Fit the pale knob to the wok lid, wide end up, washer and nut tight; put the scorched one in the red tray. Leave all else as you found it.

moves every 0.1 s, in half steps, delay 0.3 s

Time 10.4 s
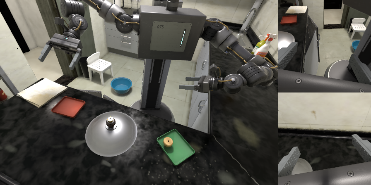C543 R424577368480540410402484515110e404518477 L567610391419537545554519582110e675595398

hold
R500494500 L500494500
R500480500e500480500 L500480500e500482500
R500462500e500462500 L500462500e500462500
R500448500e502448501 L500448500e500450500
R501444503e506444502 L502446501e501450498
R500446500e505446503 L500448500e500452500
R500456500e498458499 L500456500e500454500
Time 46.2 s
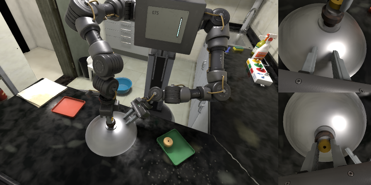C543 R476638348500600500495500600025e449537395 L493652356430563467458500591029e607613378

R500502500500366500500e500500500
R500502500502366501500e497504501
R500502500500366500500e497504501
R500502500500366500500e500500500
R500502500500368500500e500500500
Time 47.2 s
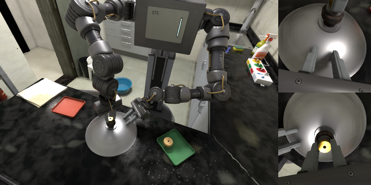C543 R476638348500600500433500426025e450537395 L493652356430563467458500591029e607613378

R500502500500366500500
R500502500500366500500
R500502500500392500500
R500500500500442500500
R500498500500480500500
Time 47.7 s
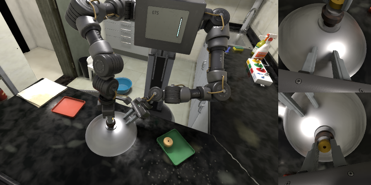C543 R476638348500600500537500407025e452535395 L493652356430563467458500591029e607613378

R500494500
R500492500
hold
R500490500
hold
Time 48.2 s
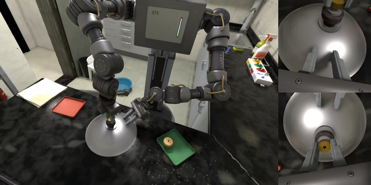C543 R476638348500600500569500428025e453533395 L493652356430563467458500591029e607613378

hold
R501496498
R501500498500502500510
hold
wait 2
R498502499500508500500
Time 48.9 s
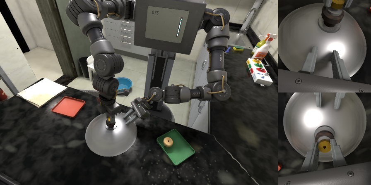C543 R476638349500600500569500428029e453533395 L493652356430563468458500591029e607613378

R498502499500550500500
R498502499500598500500
R498502499500626500500
R498502499500632500500
R498502499500634500500
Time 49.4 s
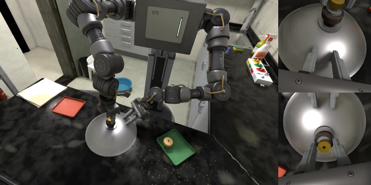C543 R476638348500600500544500410035e451535395 L493652356430563468458500591029e607613378

R498500499500634500500
R500500500500634500500
R500502500500634500500
R500502500500636500500
R498502499500634500500e496512502
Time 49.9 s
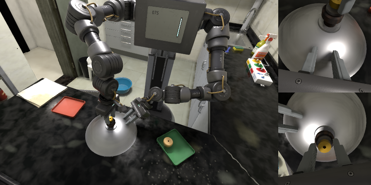C543 R476638348500600500448500415035e448541396 L493652356430563468458500591029e607613378

R498500499500634500500e502496501
R501500498500634500500
R500502500500634500500e502500501
R500502500500634500500e503494499
R498500499502634501500
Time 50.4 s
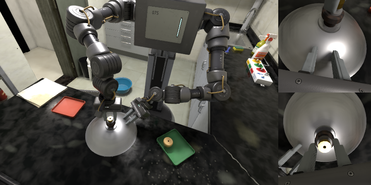C543 R476638349500600500402500521035e446546396 L493652356430563467458500591029e607613378

R500502500500632500500e500502500
R499500497500634500500e503500499
R498500499500634500500e498496499
R501500498501636498500e503500499
R500502500500634500500e498498499
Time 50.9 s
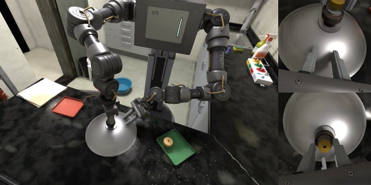C543 R476638348500600500476500597035e446546396 L493652356430563468458500591029e607613378

R499500497500634500500e498496499
R498500499500634500500e497500501
R500502500500636500500e498500499
R500502500500634500500e500502500
R501500498500634500500
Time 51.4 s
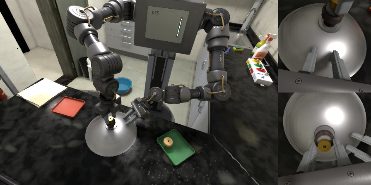C543 R476638348500600500570500572035e446546396 L493652356430563467458500591029e607613378

R498502499501626498480e494516501
R498502499501586498500
hold
hold
R501500498500492500500
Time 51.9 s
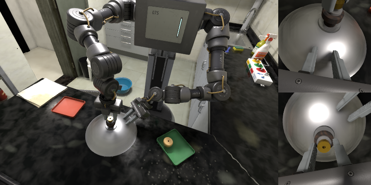C543 R476638348500600500595500468026e445548396 L493652356430563467458500591029e607613378

R501500498500450500500
R500500500500402500500
R500500500500374500500
R500500500500366500500e508468498
R500500500500368500500
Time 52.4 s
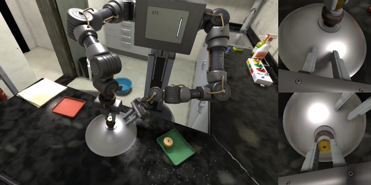C543 R476638348500600500599500484024e446548396 L493652356430563467458500591029e607613378

R500500500500366500500
R500500500500366500500e514466497
R500500500500366500500
R500500500500366500500e508482498
R501500498500364500500e503498499
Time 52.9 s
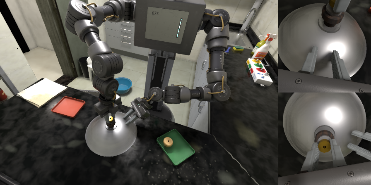C543 R476638348500600500549500587024e448540396 L493652356430563467458500591029e607613378

R501500498500366500500e497504501
R501500498500366500500e500500500
R501500498500366500500e500498500
R501500498500364500500e500500500
R501500498500366500500e500500500
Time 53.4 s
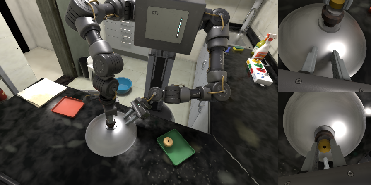C543 R476638349500600500443500582024e450538395 L493652356430564467458500591029e607613378

R501500498500366500500e500500500
R501500498500366500500e500500500
R501500498500364500500e497504501
R501500498500366500500e500500500
R501500498500366500500e503496499
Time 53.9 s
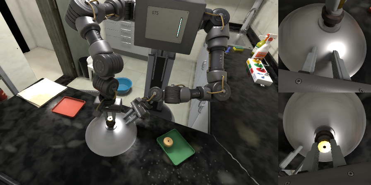C543 R476638349500600500401500484024e449537395 L493652356430563467458500591029e607613378

R501500498500366500500e503496499
R501500498500366500500e500500500
R501500498500368500500e503496499
R501500498500366500500
R501500498500366500500
